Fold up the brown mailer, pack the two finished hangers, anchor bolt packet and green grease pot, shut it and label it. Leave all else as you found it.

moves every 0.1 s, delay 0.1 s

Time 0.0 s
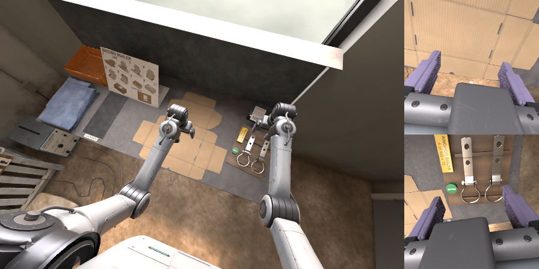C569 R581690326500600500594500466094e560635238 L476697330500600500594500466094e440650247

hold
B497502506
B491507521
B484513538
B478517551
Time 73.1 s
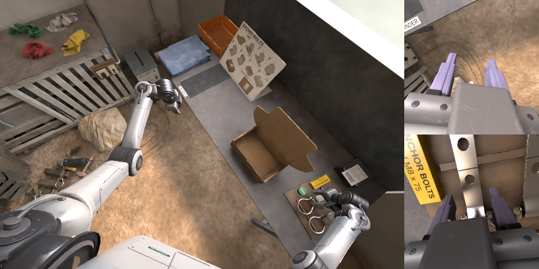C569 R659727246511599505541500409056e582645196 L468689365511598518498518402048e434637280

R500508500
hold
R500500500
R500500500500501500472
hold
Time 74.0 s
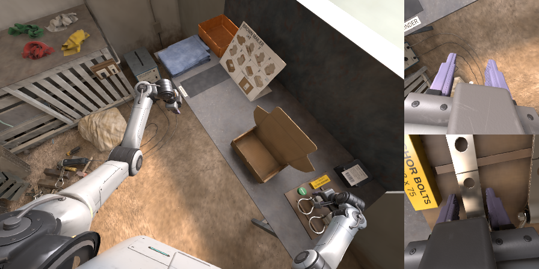C569 R659730246511599505541500409038e584644197 L468689365511598518498518402048e434637280

R500500500500500500490
R500500500500500500490
R500500500500500500490
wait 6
R500484501
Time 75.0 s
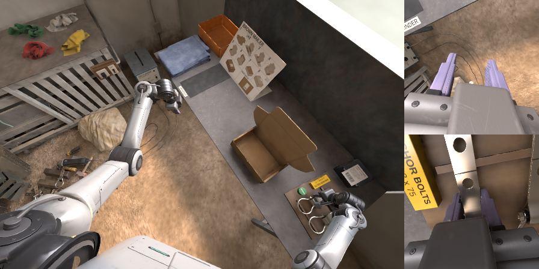C569 R659730246511599505541500409029e584644197 L468689365511598518498518402048e434637280

R501467501
R504455501
R504449501
R498449500500504500500
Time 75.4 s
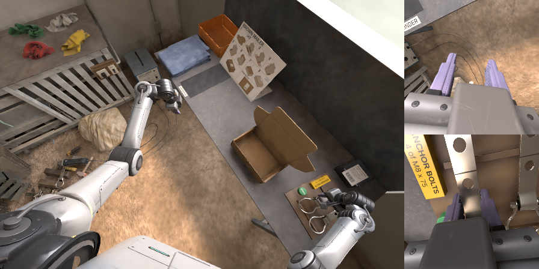C569 R660718246511599505541500409029e580646196 L468689365511598518498518402048e434637280

R490456498500509500500
R482472494500513500500
R477485492499517500500
R473493491499518501500
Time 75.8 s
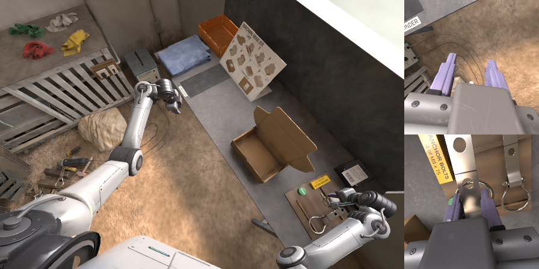C569 R656700245512599504529501404029e572648198 L468689365511598518498518402048e434637280

R473496491500518500500
R473498491500518500500
R473498491500518501500
R474497492500518500500
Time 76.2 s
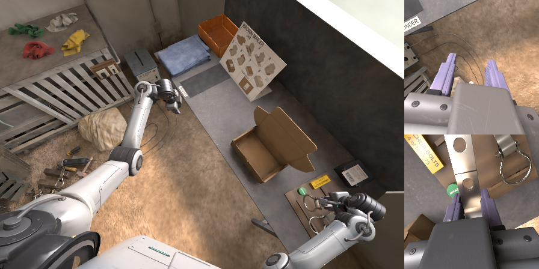C569 R643698241513599500502500400029e562651192 L468689365511598518498518402048e434637280

R473497492500518500500
R473498491500517501500
R473498491500517501500
R473498491500518500500
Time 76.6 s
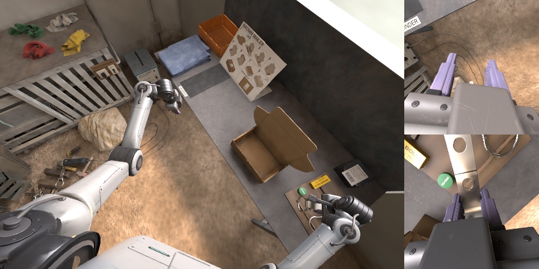C569 R631697238512599497474500403029e553652184 L468689365511598518498518402048e434637280

R475498492500517500500
R485498495500510500500
hold
hold
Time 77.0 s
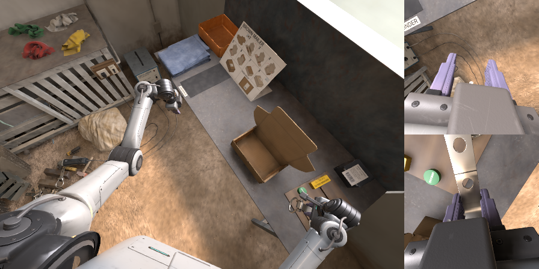C569 R621697234511599495453500412029e549651177 L468689365511598518498518402048e434637280

R500499500
R497499502500501501500
R488494515502506503500
R479489530505512506500
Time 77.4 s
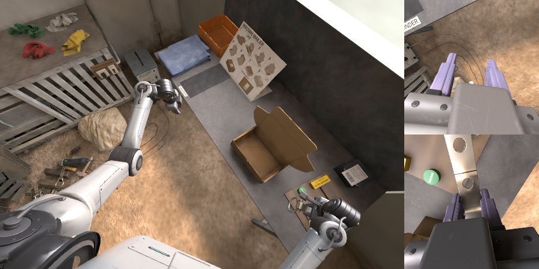C569 R621697235511599494452500412029e549651177 L468689365511598518498518402048e434637280

R474487537506515507500e493502524
R473487536505515506500e493501522
R472487536505515506500
R472488538505514506500
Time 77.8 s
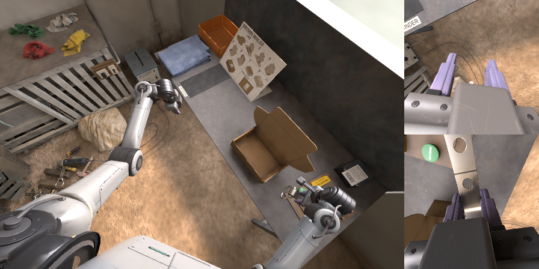C569 R610692249501600501435501424029e546652185 L468689365511598518498518402048e434637280

R472491541504512506500
R472493541503510504500
R473495542502507502500
R474498541502504501500
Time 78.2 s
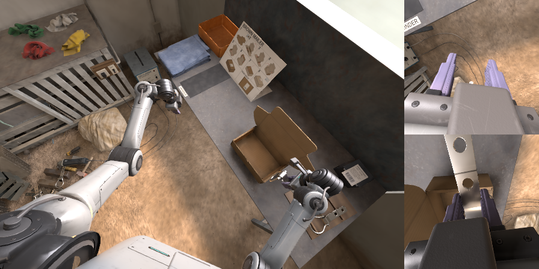C569 R598688267494600507422500438029e546652193 L468689365511598518498518402048e434637280

R474499542501503501500
R473500542501503501500
R473500542501502500500
R473500542501502500500
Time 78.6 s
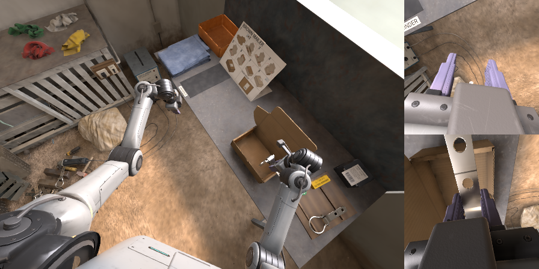C569 R586688285494599508418500443029e549651202 L468689365511598518498518402048e434637280

R474499542500502500500
R474500541500502500500
R478507535501502500500
R482515528500502500500
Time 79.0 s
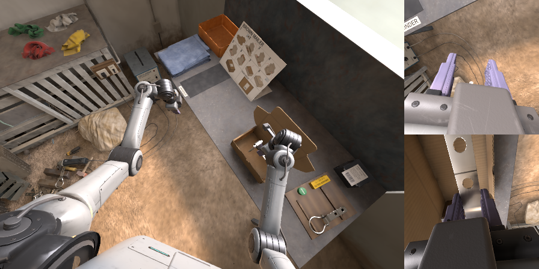C569 R574689304495600508416500445029e552648214 L468689365511598518498518402048e434637280

R488522517
R495526509499500499500
R498528504
R498528503499500499500
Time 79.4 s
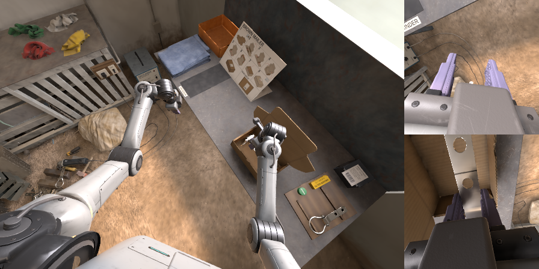C569 R569698312496600506415500447029e551646221 L468689365511598518498518402048e434637280

R498527502499500499500
R499525502
R500515502500500500500
R500504501
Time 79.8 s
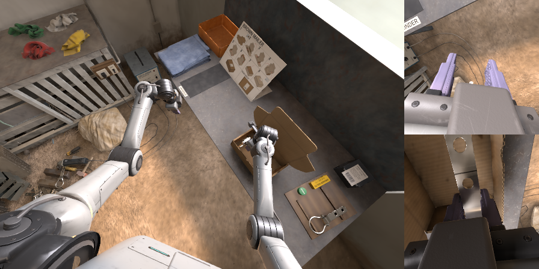C569 R568711313497600505415500447029e550645224 L468689365511598518498518402048e434637280

hold
hold
R506501490498500498500
R513503480496500497500
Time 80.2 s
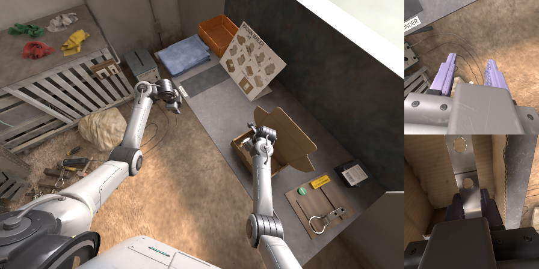C569 R568712314497600505415500447029e550644224 L468689365511598518498518402048e434637280

R515507476495500497500
R514510479495500497500
R512515481494500496500
R510521483493500496500
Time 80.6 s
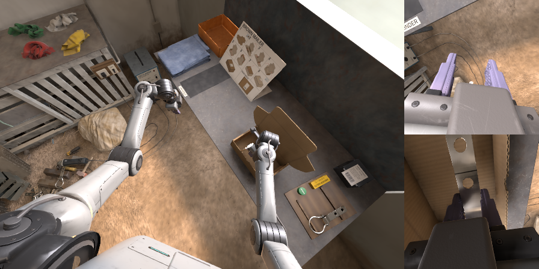C569 R574714305501600499415500447029e553647219 L468689365511598518498518402048e434637280

R507522487495500497500
R506519492497500498500
R504519494
R503518496e502499502
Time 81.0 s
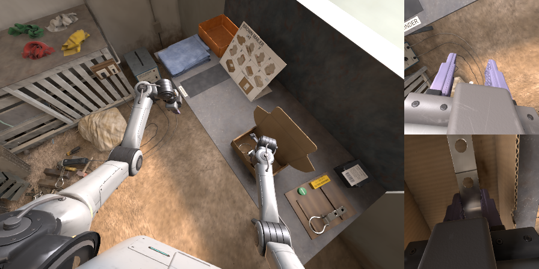C569 R577724299506599490415500447029e556646219 L468689365511598518498518402048e434637280

R501515498500500500500e502499502
R501511499500500500515
R500506501
hold
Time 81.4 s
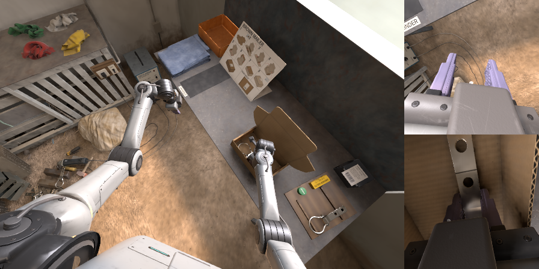C569 R578731297507599490415500447029e557646220 L468690365511598518498518402048e434637280

hold
hold
hold
hold
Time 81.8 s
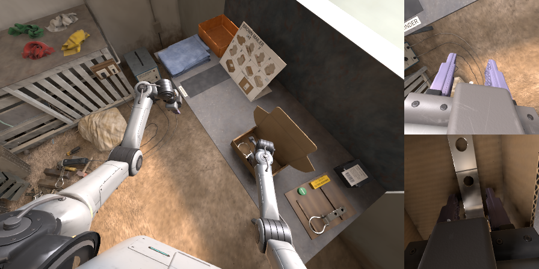C569 R578731297506599490415500447044e557646220 L468689365511598518498518402048e434637280

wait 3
R500496500
R500477500
R500457500
R501449499
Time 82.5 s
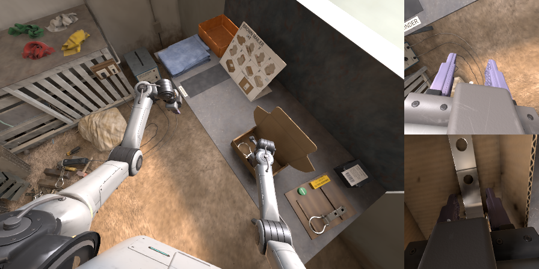C569 R578727298506599490415500447044e557646218 L468689365511598518498518402048e434637280

R502450497500498500500
R508459488500493500500
R515470478500487499503
R519483471500483499500
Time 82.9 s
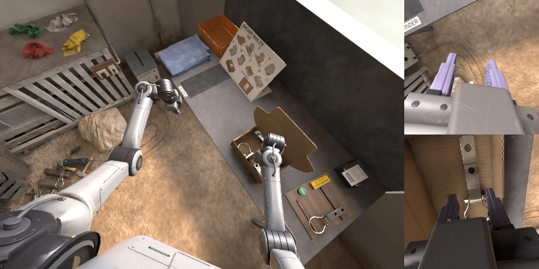C569 R579706296507599491418501443044e560648211 L468689365511598518498518402048e434637280

R520493470500482499504
R520498471500482499500
R521499471500482499500
R521499471500482499500
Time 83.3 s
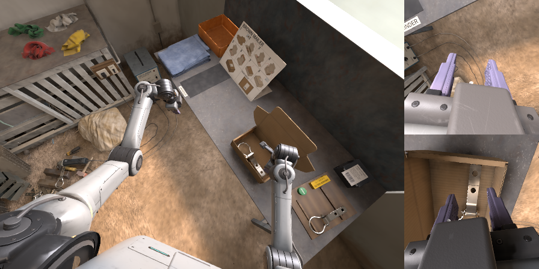C569 R588701283511599494436503423048e562651198 L468689365511598518498518402048e434637280

R521499471501482499503
R520498471501482499500
R519498471501482498500
R520498471501482498500
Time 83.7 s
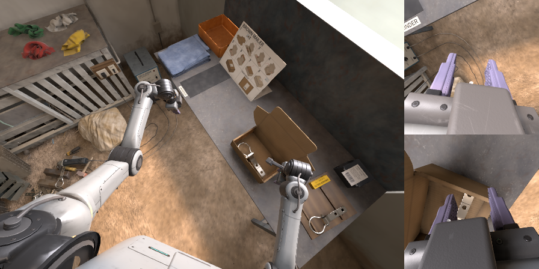C569 R597700270513599499460505408051e559651185 L468689365511598518498518402048e434637280

R520498471500482499503
R520498472500482499500
R522499472501481499500
R526500471500482499500
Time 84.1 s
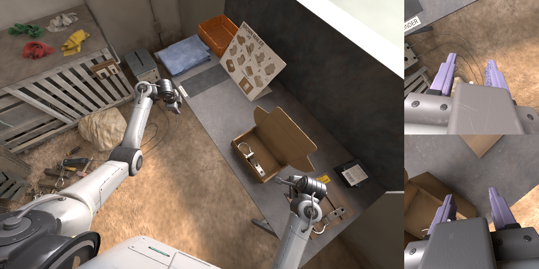C569 R606699257515599504487506401054e551651178 L468689365511598518498518402048e434637280

R532500470500483499500
R539501473499485499500
R544503476498488499500
R548503479498490500500
